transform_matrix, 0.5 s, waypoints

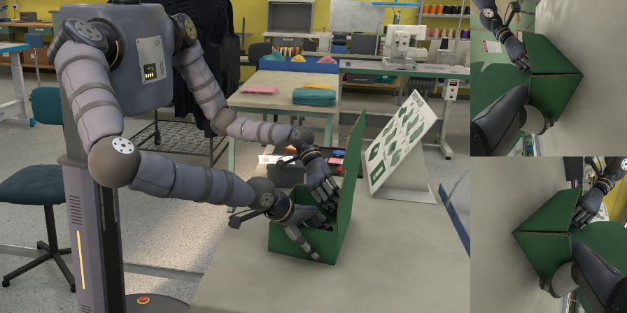R 613 -116 24, 66 -5 -75, 0 100 -7, 26, tips 15 24 124, 20 65 125, 4 65 126, -12 66 122, -28 64 109. L 607 126 32, 69 1 -73, -3 100 -1, 12, tips 13 -38 123, 21 -64 124, 4 -65 125, -12 -66 122, -28 -67 109. Base. Camera 769 -1063 591, -34 88 -34, 93 37 2
right matrix: -0.752 0.002 0.659 0.613 -0.042 0.998 -0.051 -0.116 -0.658 -0.066 -0.750 0.024; gripper: 0.026; thumb: 0.015 0.024 0.124; index: 0.020 0.065 0.125; middle: 0.004 0.065 0.126; ring: -0.012 0.066 0.122; little: -0.028 0.064 0.109
left matrix: -0.728 -0.029 0.685 0.607 -0.031 0.999 0.010 0.126 -0.685 -0.014 -0.728 0.032; gripper: 0.012; thumb: 0.013 -0.038 0.123; index: 0.021 -0.064 0.124; middle: 0.004 -0.065 0.125; ring: -0.012 -0.066 0.122; little: -0.028 -0.067 0.109
base: 0.000 0.000 0.000

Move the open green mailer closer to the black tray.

right matrix: -0.747 0.003 0.665 0.600 -0.044 0.998 -0.054 -0.119 -0.664 -0.069 -0.745 0.073; gripper: 0.037; thumb: 0.015 0.021 0.124; index: 0.021 0.072 0.125; middle: 0.004 0.071 0.126; ring: -0.012 0.073 0.122; little: -0.028 0.074 0.109
left matrix: -0.723 -0.027 0.691 0.593 -0.028 1.000 0.010 0.127 -0.691 -0.012 -0.723 0.082; gripper: 0.036; thumb: 0.015 -0.021 0.124; index: 0.021 -0.072 0.125; middle: 0.004 -0.072 0.126; ring: -0.012 -0.073 0.122; little: -0.028 -0.074 0.109
